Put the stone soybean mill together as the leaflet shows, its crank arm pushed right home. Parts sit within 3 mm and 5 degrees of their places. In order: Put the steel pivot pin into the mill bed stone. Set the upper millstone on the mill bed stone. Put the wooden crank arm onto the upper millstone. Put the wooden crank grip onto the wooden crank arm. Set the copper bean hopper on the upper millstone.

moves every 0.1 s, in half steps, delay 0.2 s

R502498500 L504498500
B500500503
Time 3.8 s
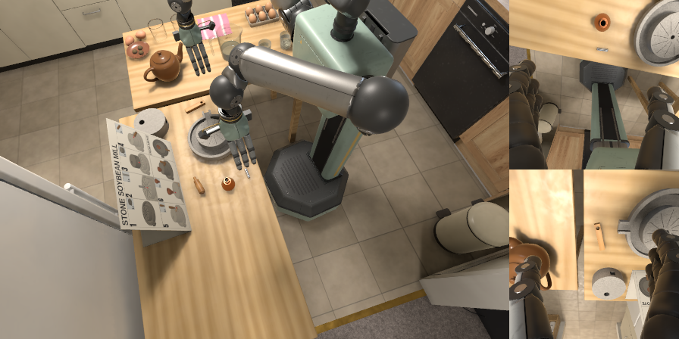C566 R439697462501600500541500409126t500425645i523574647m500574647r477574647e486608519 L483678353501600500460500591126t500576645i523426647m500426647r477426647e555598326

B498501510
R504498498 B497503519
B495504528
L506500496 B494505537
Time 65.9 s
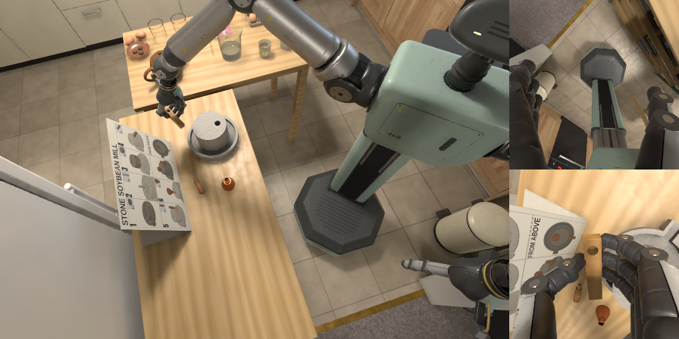C566 R415716408479598497558515580015t500482644i523515646m500515646r477514646e495598407 L598658255501600501412500548126t500576645i523426647m500426647r477426647e672578276

R499510486508466494500
R499510484506464494500i500490496r500490497
R499512486506464494500
R499512486508464492500
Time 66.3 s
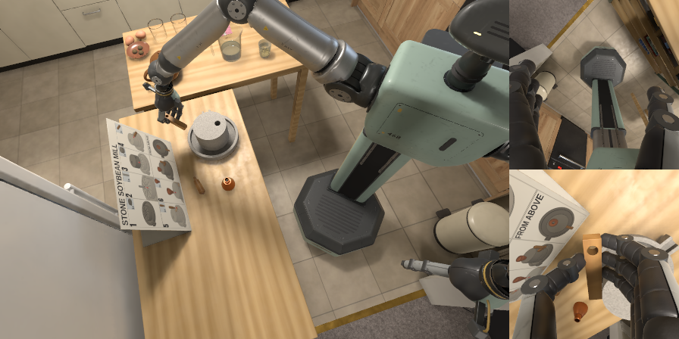C566 R414718405484599497538509592015t500482644i523515646m500515646r477514646e491601402 L598658255501600501412500548126t500576645i523426647m500426647r477426647e672578276

R499512486508466492500
R499512484506464494500
R499514484506464494500
R499512484508464492500
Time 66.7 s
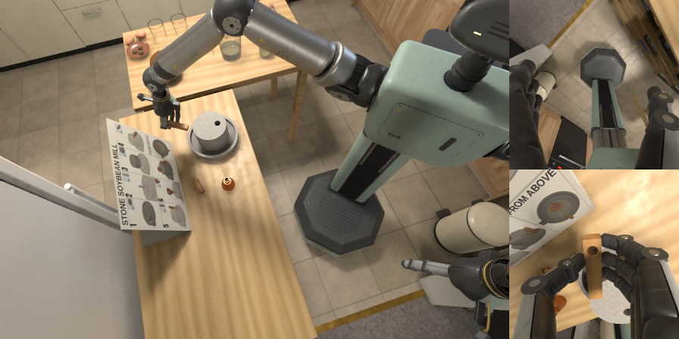C566 R413722401491600499508502600015t500482644i523515646m500515646r477514647e488605396 L598658255501600501412500548126t500576645i523426647m500426647r477426647e672578276

R499512486508466492500
R499516484506466494500
R501536488504472496500
R502552492504480496500
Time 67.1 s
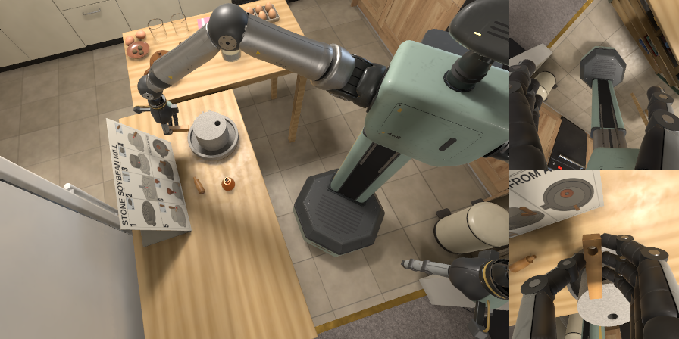C566 R412726398497600503481497598015t500482644i523515646m500515646r477514647e484610389 L598658255501600501412500548126t500576645i523426647m500426647r477426647e672578276

R504554498502490498500
R504542500
R504522502
hold
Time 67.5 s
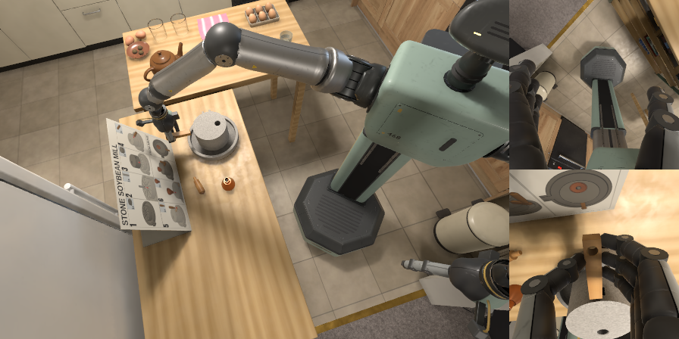C566 R412736397499600504472496596015t500482644i523515646m500515646r477514647e481618387 L598658255501600501412500548126t500576645i523426647m500426647r477426647e672578276

hold
hold
hold
hold
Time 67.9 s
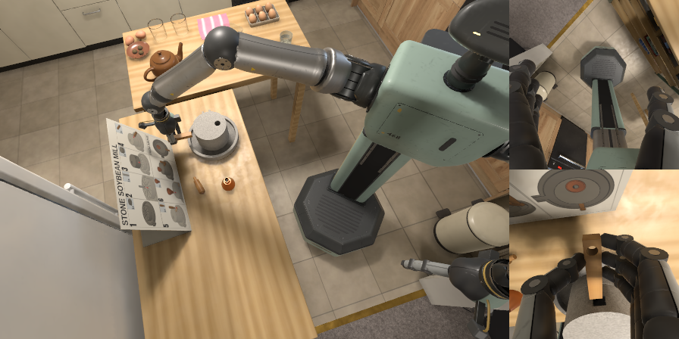C566 R412738397499600504472496596015t500482644i523515646m500515646r477514647e481619387 L598658255501600501412500548126t500576645i523426647m500426647r477426647e672578276

hold
R504496500
hold
hold
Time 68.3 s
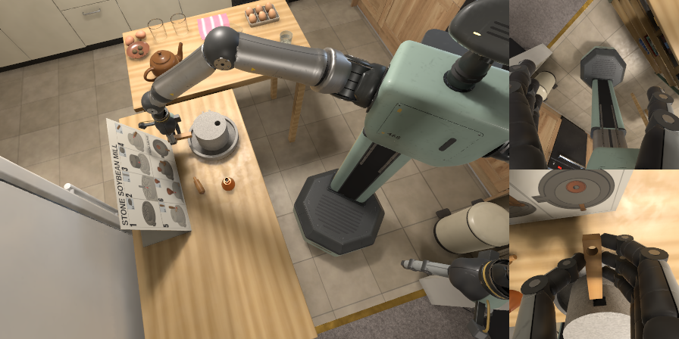C566 R412738397499600504472496596015t500482644i523515646m500515646r477514647e481619387 L598658255501600501412501548126t500576645i523426647m500426647r477426647e672578276

hold
R506496504502498498500
R510498506504496498500
R512498507504496498500
R512498507504496498500
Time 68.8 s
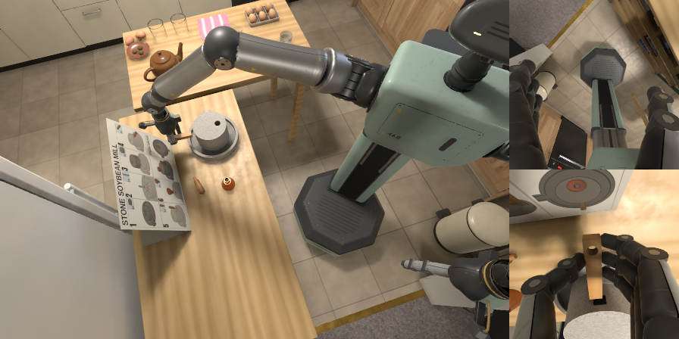C566 R413738397500600505471495596015t500482644i523515646m500515646r477514647e481619386 L598658255501600501412500548126t500576645i523426647m500426647r477426647e672578276

R514496505
R514496505
R514498505
R518498505
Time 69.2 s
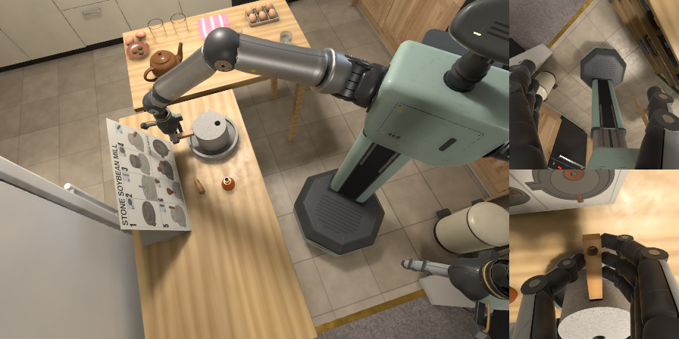C566 R415738398501600507469493595015t500482644i523515646m500515646r477514647e481617385 L598658255501600501412500548126t500576645i523426647m500426647r477426647e672578276

R522496505
R524496507
R524496507
R524498507
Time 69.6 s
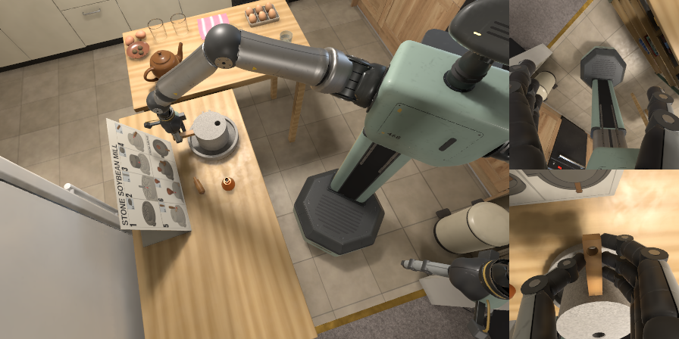C566 R419738399501600507469494595015t500482644i523515646m500515646r477514647e482615386 L598658255501600501412501548126t500576645i523426647m500426647r477426647e672578276

R520498507
R516498503
R510498502
R508498502
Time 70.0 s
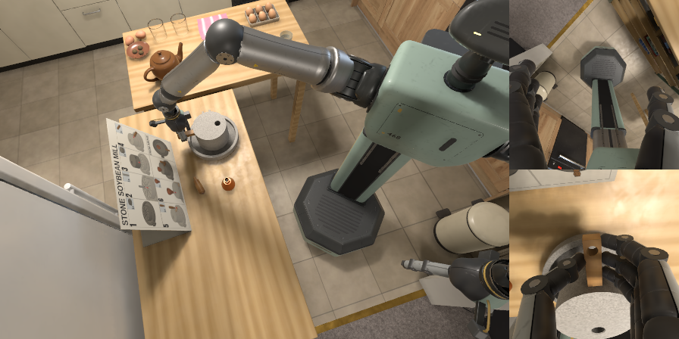C566 R423738401500600507469494595015t500482644i523515646m500515646r477514647e483612386 L598658255501600501412500548126t500576645i523426647m500426647r477426647e672578276

hold
hold
Rt500512495i500492497m500493498r500492497
Rt500504499i500497499m500498499r500497499
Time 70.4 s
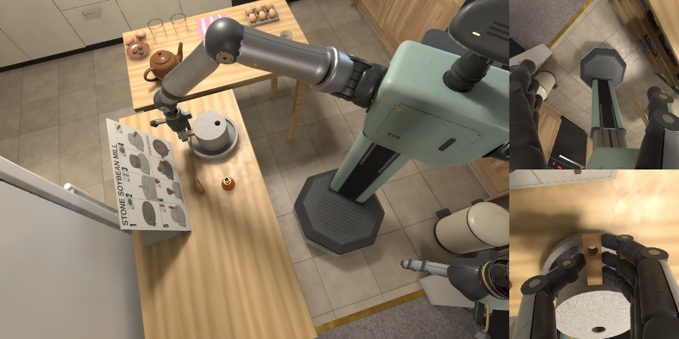C566 R423738400500600507469494595015t500482644i523515646m500515646r477514647e483612386 L598658255501600501412501548126t500576645i523426647m500426647r477426647e672578276

Rt500499500i500501500m500501500r500501500
hold
Rt500499500i500501500m500501500r500501500
Ri500501500m500501500
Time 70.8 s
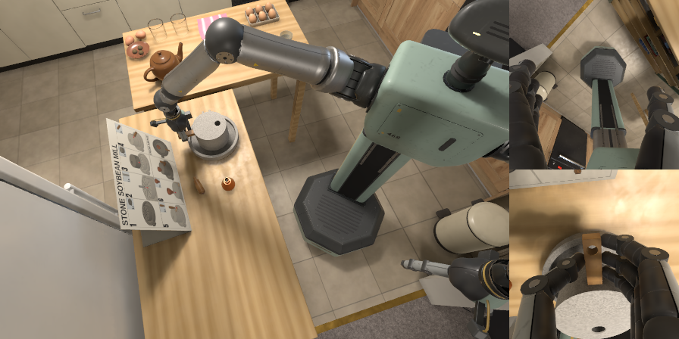C566 R423738401501600507469494595018t500480645i523516646m500516646r477516647e484612386 L598658255501600501412500548126t500576645i523426647m500426647r477426647e672578276

Rt500497500i500503500m500503500r500503500
Rt500493500i500507500m500507500r500508500
Rt500493500m500507500r500508499
Rt500496500i500505500
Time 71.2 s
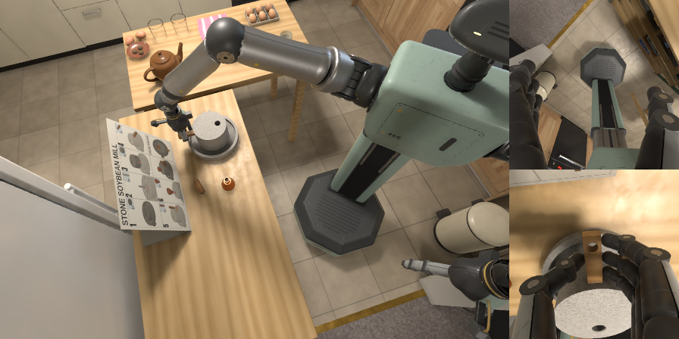C566 R424738401501600507469494595021t500479645i523518646m500518647r477517647e483612386 L598658255501600501412500548126t500576645i523426647m500426647r477426647e672578276

hold
hold
hold
R500498500
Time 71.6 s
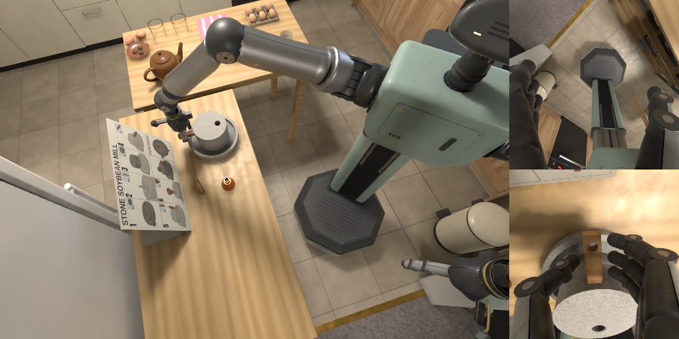C566 R424738401501600507469494595032t500474645i523524647m500524647r477524646e483612386 L598658255501600501412500548126t500576645i523426647m500426647r477426647e672578276

R498494500
R500480500
R502460500500498500500
R508434492498498498500
R513418479494498496500
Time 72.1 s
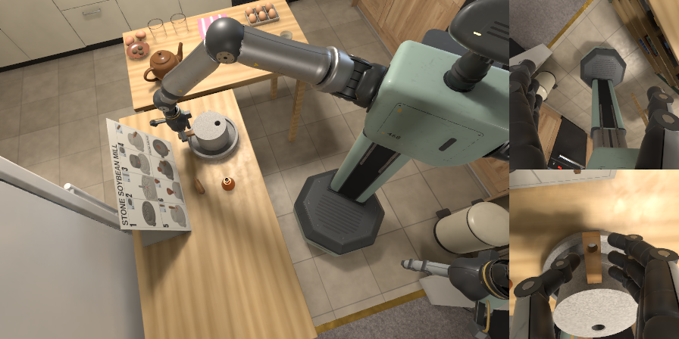C566 R423735400501600507469494595032t500474645i523524647m500524647r477525646e485610385 L598658255501600501412501548126t500576645i523426647m500426647r477426647e672578276

R522432449484492493500
R533462422473488487500
R536480408469488483500
R536482406469490483500
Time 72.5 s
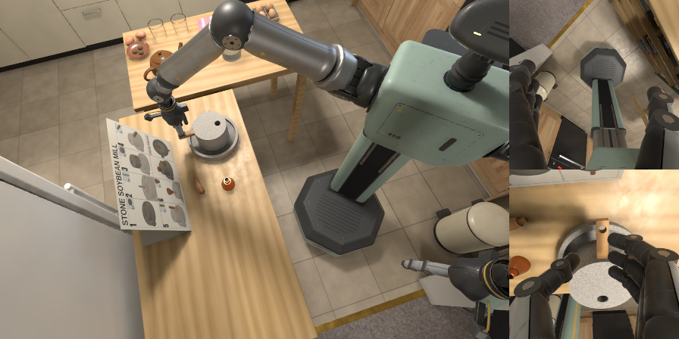C566 R426721392505600498465503593032t500474645i523524647m500524647r477525646e490600388 L598658255501600501412500548126t500576645i523426647m500426647r477426647e672578276

R538482408471492485500
R540478404471494489500
R540476406472496491500
R542474406472500493500
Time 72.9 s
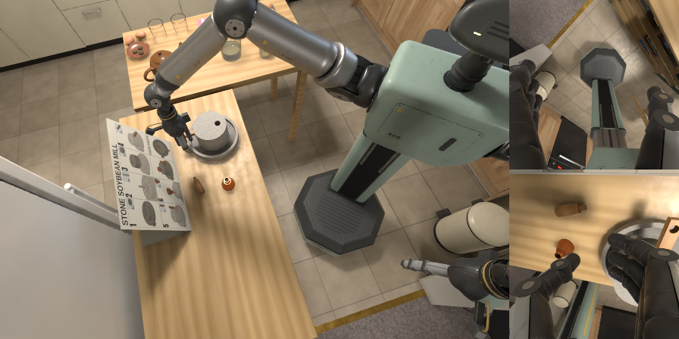C566 R434718371517596477460528587032t500474645i523524647m500524647r477525646e491599393 L598658255501600501412501548126t500576645i523426647m500426647r477426647e672578276

R542474408474502495500e505496516
R542474408476504497500
R542474408476506499500
R544474408474506499500
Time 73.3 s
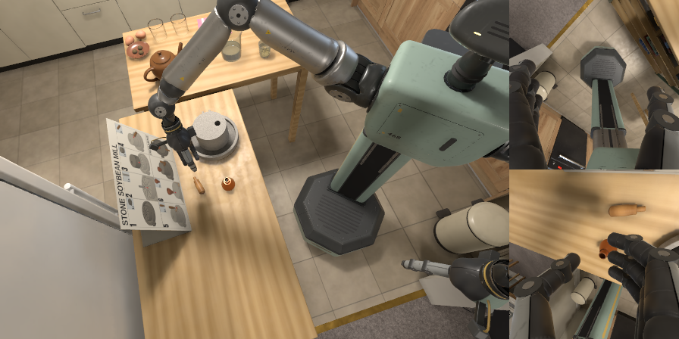C566 R444712347521588457462548579032t500474645i523524647m500524647r477525646e492598397 L598658255501600501412500548126t500576645i523426647m500426647r477426647e672578276

R546476408474506501500
R548476410474506503500
R550476412474508503500
R550476410474508505500
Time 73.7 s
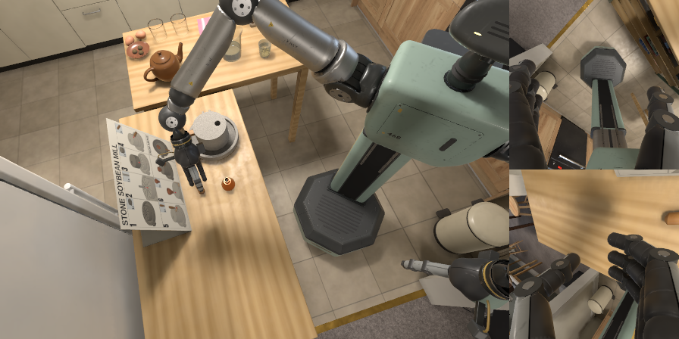C566 R453706325518578440465562570032t500474645i523524647m500524647r477525646e493598401 L598658255501600501412500548126t500576645i523426647m500426647r477426647e672578276

R548478412476508505500
R546480418476508505500
R539484436480506505500e490514494
R526488459486504503500
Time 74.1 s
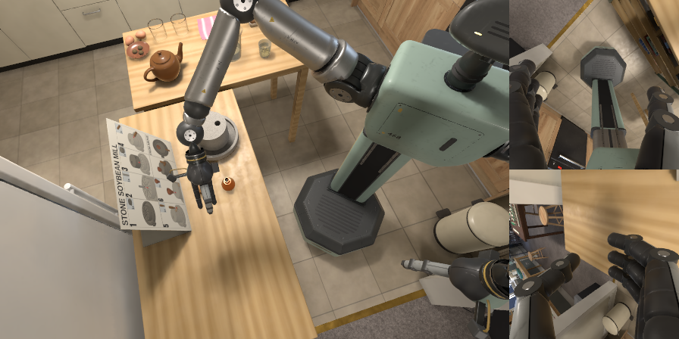C566 R462702308512568427467572561032t500474645i523524647m500524647r477525646e492600403 L598658255501600501412500548126t500576645i523426647m500426647r477426647e672578276

R513490479
R508496496
hold
hold
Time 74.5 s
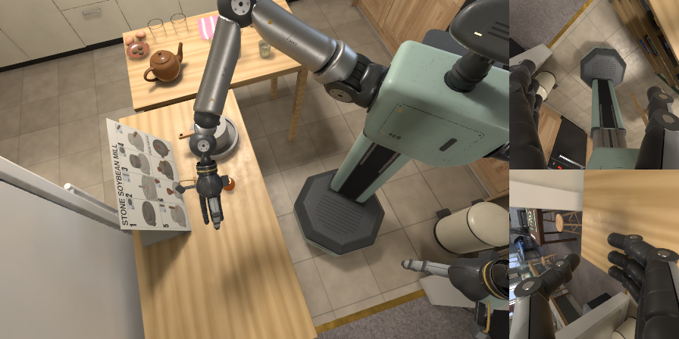C566 R467700299509562422467576556032t500474645i523524647m500524647r477525646e491601402 L598658255501600501412500548126t500576645i523426647m500426647r477426647e671578276

hold
B501498494
B503494484
B505489473
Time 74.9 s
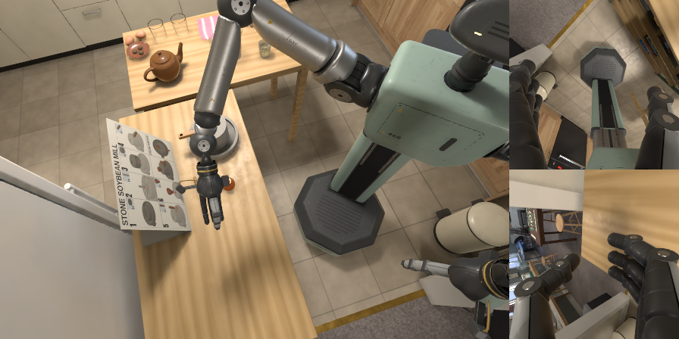C566 R466700301508562422468576557032t500474645i523524647m500524647r477525646e491601403 L596658255501600501413500549126t500576645i523426647m500426647r477426647e671578276

B506484462
B508479451
B509476443
B510473436
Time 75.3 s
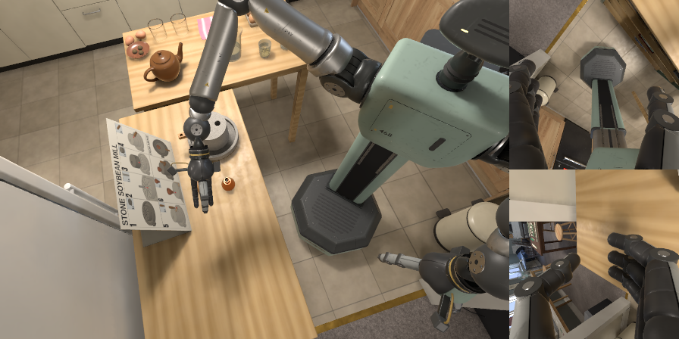C566 R449700323498562421475576560032t500474645i523524647m500524647r477525646e488601419 L573658261501600501420500560126t500576645i523426647m500426647r477426647e652578272

B510472431
B511470426
B511468423
B511468423
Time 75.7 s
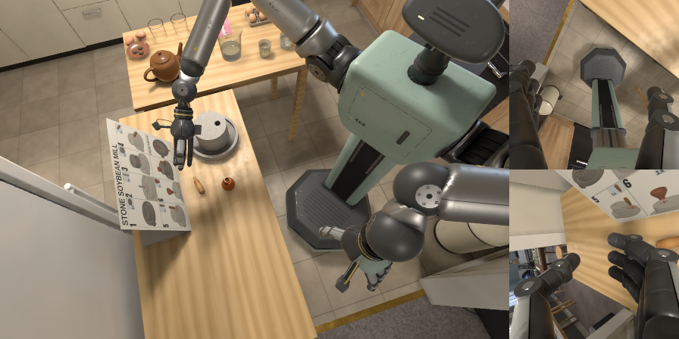C566 R431700359483562423487576564032t500474645i523524647m500524647r477525646e488601449 L541658274501600500432500574126t500576645i523426647m500426647r477426647e618578271

B511469424
B511470427
B510471430
B509474438
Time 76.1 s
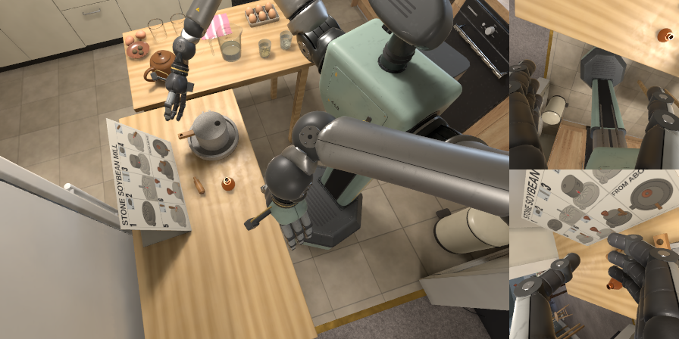C566 R418701414464562430504576565032t500474645i523524647m500524647r477525646e495601482 L502658303501600500454501589126t500576645i523426647m500426647r477426647e580578278

B509477445
B508481452
B506485462
B504489474
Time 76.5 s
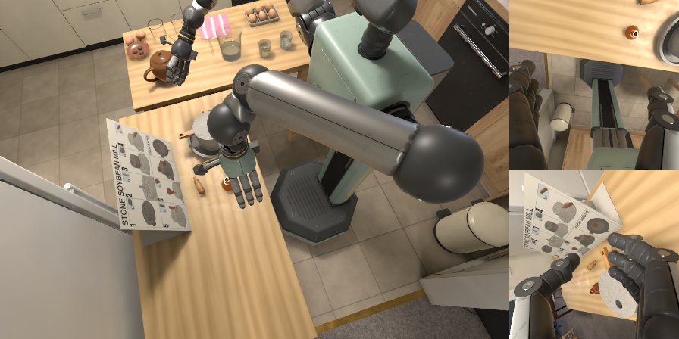C566 R417700445454562436513576563032t500474645i523524647m500524647r477525646e505601504 L484658323501600500467501595126t500576645i523426647m500426647r477426647e553578289

B502494485
hold
hold
hold
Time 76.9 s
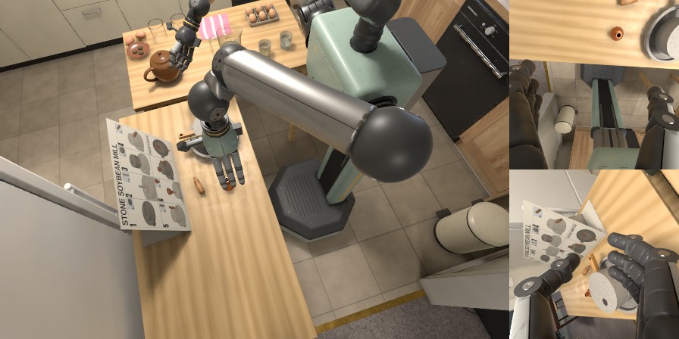C566 R418701456451562438517576563032t500474645i523524647m500524647r477525646e509601511 L479658331501600500472501596126t500576645i523426647m500426647r477426647e546578293

hold
hold
hold
hold
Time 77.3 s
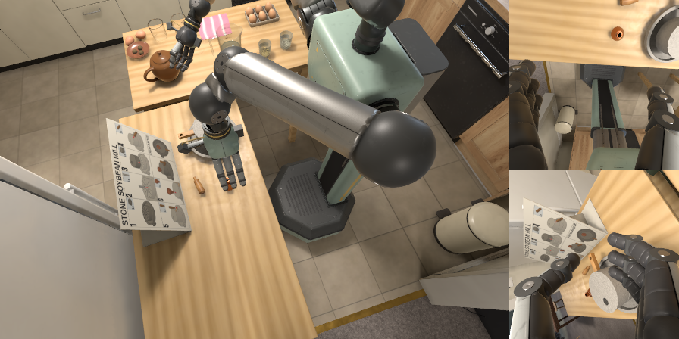C566 R418700455451562438517576563032t500474645i523524647m500524647r477525646e509601511 L479658331501600500472500596126t500576645i523426647m500426647r477426647e546578293

hold
hold
hold
L498508502500494500500t500497500i500503500m500503500r500503500
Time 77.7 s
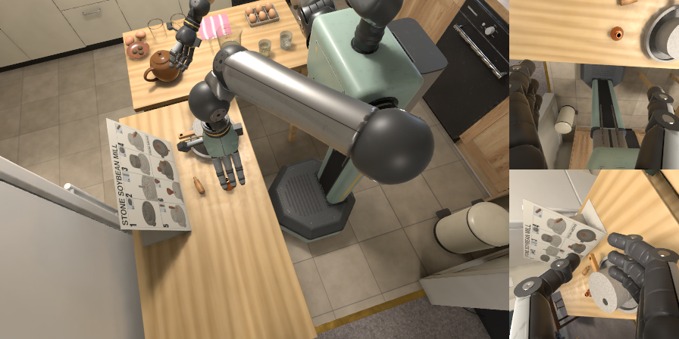C566 R418700456451562438517576563032t500474645i523524647m500524647r477525646e509601511 L479658331501600500472500596126t500576645i523426647m500426647r477426647e546578293

L492520504500486500500t500494500i500506500m500506500r500506500
L484534507500478500500t500491500i500509500m500509500r500509500
L480544509500470500500t500490500i500510500m500510500r500510500
L476550509500466500500t500490500i500510500m500510500r500510500
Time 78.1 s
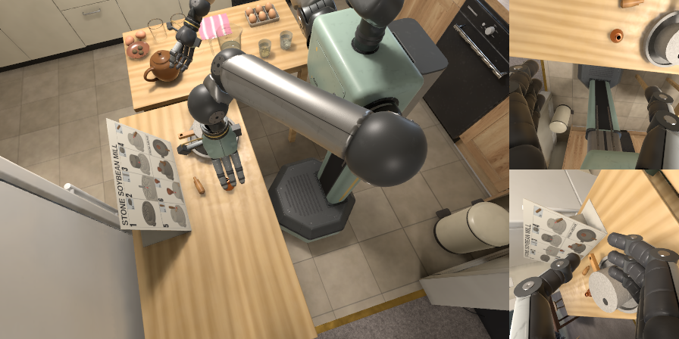C566 R418700456451562438517576563032t500474645i523524647m500524647r477525646e508601511 L477662332501600500463501593120t500570645i523432647m500432647r477432647e542580293

L476550509500466500500t500492500i500510500m500510500r500510500
L478548509500468500500t500494500i500511500m500511500r500511500
L478550511500466500500t500494500i500511500m500511500r500511500
L476552511500466500500t500493500i500511500m500511500r500511500
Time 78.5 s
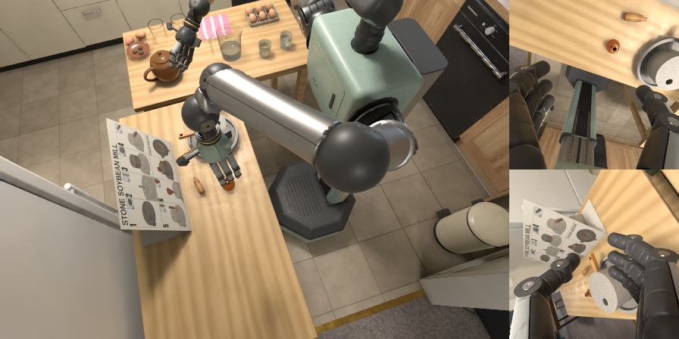C566 R418700456451562438517576563032t500474645i523524647m500524647r477525646e509601511 L470675334502600500438502578094t500559646i523447647m500447647r477447647e533586293

L476550509500466500500t500492500i500511500m500511500r500511500
L476548507500466500500t500492499i500511500m500511500r500511500
L478550509500466500500t500491499i500512500m500512500r500512500
L478550509500466500500t500490500i500512500m500512500r500512500
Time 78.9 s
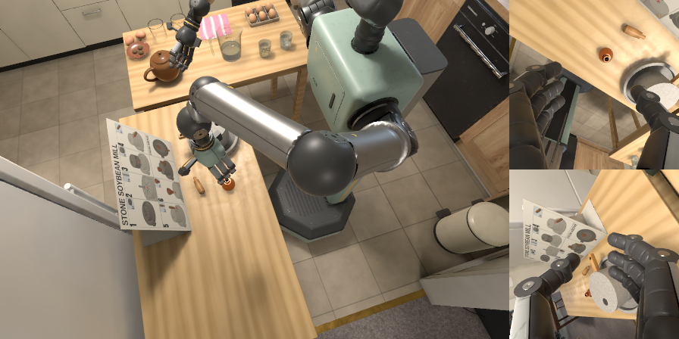C566 R418700456451562438517576563032t500474645i523524647m500524647r477525646e509601511 L465685337503600500422502562076t500552646i523459647m500459647r477459647e524593295

L476550509500466500500t500490500i500511500m500511500r500511500
L476550511500466500500t500490500i500505500m500505500r500505500
L476550511500466500500t500490500i500504500m500504500r500504500e467532520
L476548509500468500500t500489500e469532519
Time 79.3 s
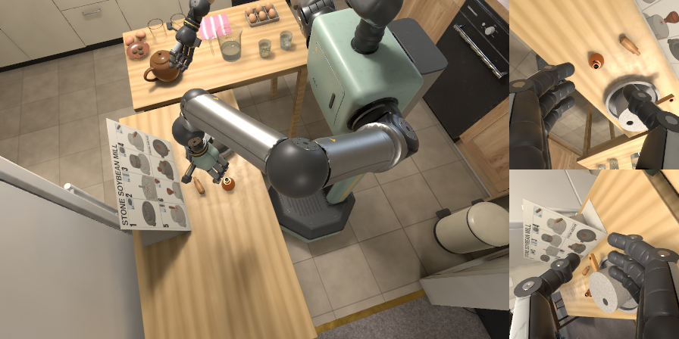C566 R418700456451562438517576563032t500474645i523524647m500524647r477525646e509601511 L459697339504600500408503539053t500542645i523471647m500471647r477471647e516601297

L478548509500466500500t500497499i500503499m500503499r500503499
L478550509500466500500t500488497i500507498m500507498r500507498
L476550509500466500500t500498500i500500499m500500499r500500499
L476550509498466500500t500498500i500499500m500499500r500499500
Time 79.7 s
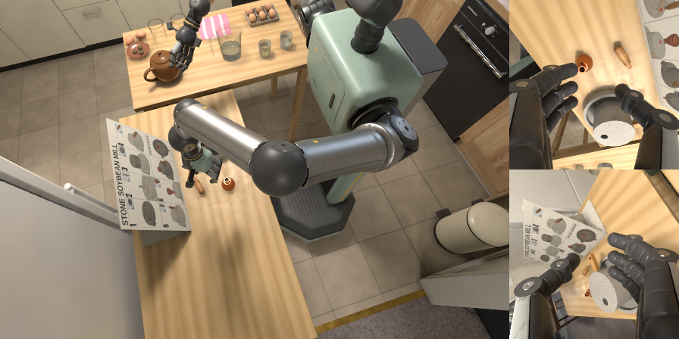C566 R418700456451562438517576563032t500474645i523524647m500524647r477525646e509601511 L453709342505600501401504512038t500531644i523476646m500476646r477476646e509609300

L476550511498466500500t500499501i500497501m500497501r500497501
L476550509500466500500i500498501m500498501r500498501
L478550509500466500500
L478550509500466500500
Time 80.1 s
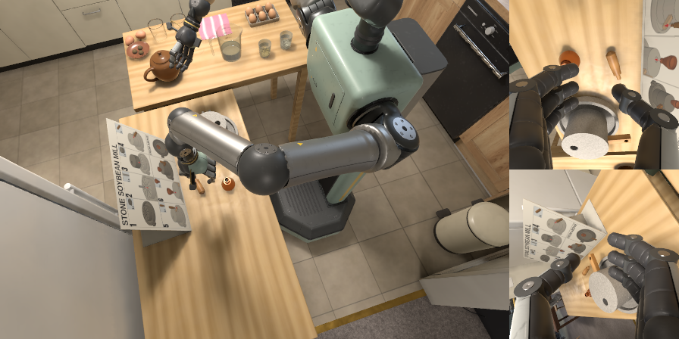C566 R418700456451562438517576563032t500474645i523524647m500524647r477525646e509601511 L447721344505600502401505485039t500530645i523473647m500473647r477473647e503619304

L476550509500468502500
L476554509500468502500
L480558509500468500500
L484570507500474500500
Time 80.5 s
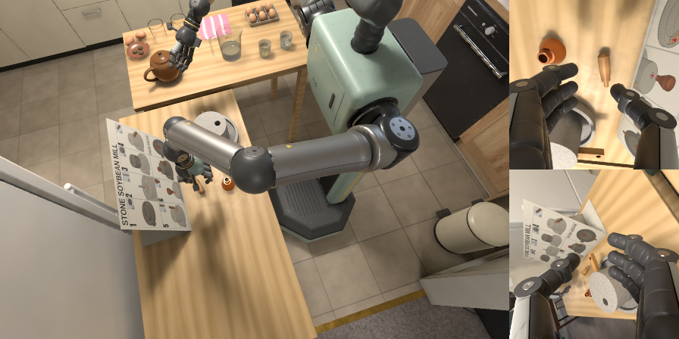C566 R418700456451562438517576563032t500474645i523524647m500524647r477525646e509601511 L442731347505600503407505463039t500529645i523473647m500473647r477473647e498630309

L488578505498480500500
L494566502
L500544500500496502500
L504520498
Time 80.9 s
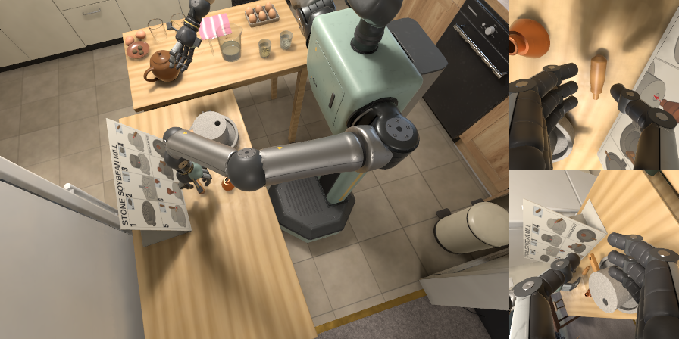C566 R418700456451562438517576563032t500474645i523524647m500524647r477525646e509601511 L438748348505600502414506450039t500529645i523473647m500473647r477473647e495642315

L504504498
hold
hold
hold
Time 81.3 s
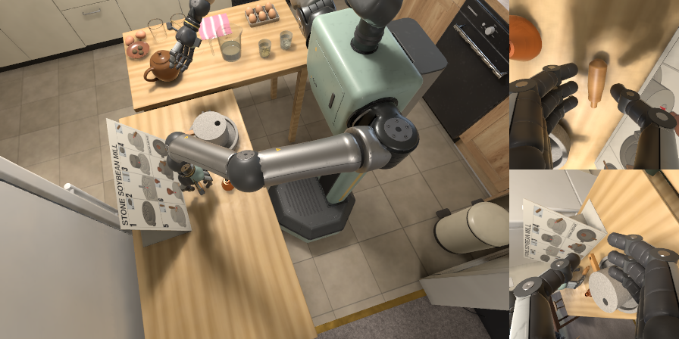C566 R418700456451562438517576563032t500474645i523524647m500524647r477525646e509601511 L438750348505600503414505449039t500529645i523473647m500473647r477473647e495644315

hold
L504496498
hold
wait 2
L502512500
